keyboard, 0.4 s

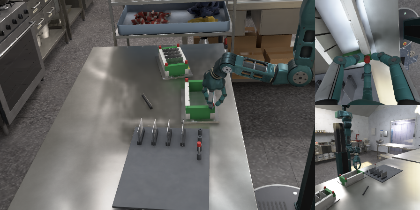R 188 866 1291, -2 100 3, 63 3 -77, 23, tips 0 -20 153, 17 10 153, -17 10 152. Base. Camera 953, -4 55 83, 100 6 0

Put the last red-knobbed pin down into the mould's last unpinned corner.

> a5 r41 s16 q1 z9 thumb 0 -5 0 index 4 1 0 middle -4 3 0
